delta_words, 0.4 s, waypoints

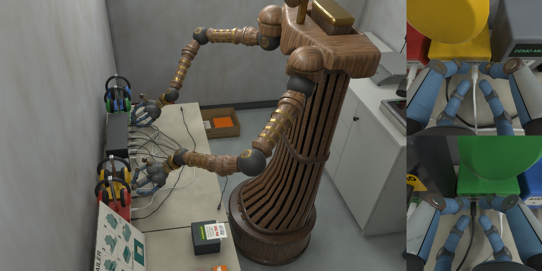R -398 1324 1754, -80 59 -12, 30 57 76, 31, tips 0 -25 179, 25 0 179, 0 26 179, -27 0 179. L -313 1324 1223, -80 59 -12, -52 -57 64, 31, tips 0 25 179, 24 0 179, 0 -26 178, -26 0 179. Base. Camera 1381, 0 63 77, 100 -1 0

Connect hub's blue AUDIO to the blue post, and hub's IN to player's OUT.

R right 52 up 60 away 10 cw 5 tipright 1 close 1t500500500i500500500m500499500r501500500 L right 53 up 60 away 9 tipaway 1 ccw 6 tipright 1 close 1t500500500i500500500m500501500r501500500 B499500500
